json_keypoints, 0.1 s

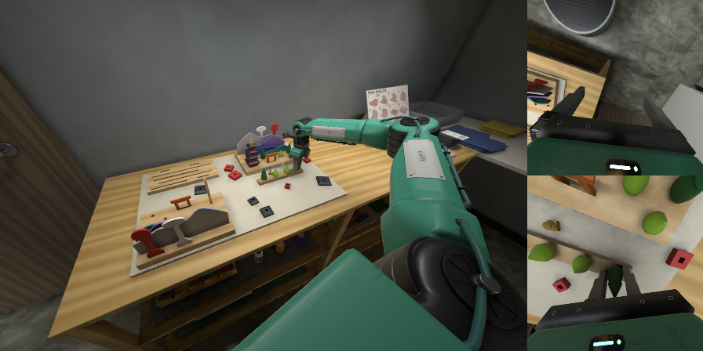R 612 -584 46, 1 1 -100, 34 -94 -1, 29. L 432 363 255, 0 0 -100, 0 100 0, 110. Base. Head -34 39. Camera 125 -49 567, 64 -44 -63, -57 -82 0
{"right": {"points": [611.0, -585.1, 165.8, 603.3, -560.8, 45.9, 620.2, -607.3, 45.6]}, "left": {"points": [431.4, 363.5, 375.4, 431.5, 428.3, 255.3, 431.7, 298.3, 255.5]}, "base": [0.0, 0.0, 0.000], "head": [-0.601, 0.681]}

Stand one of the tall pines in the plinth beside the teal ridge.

{"right": {"points": [611.1, -584.7, 165.8, 606.1, -567.2, 45.9, 617.9, -600.0, 45.7]}, "left": {"points": [431.5, 363.7, 375.3, 431.6, 428.4, 255.2, 431.8, 298.4, 255.5]}, "base": [0.0, 0.1, 0.000]}
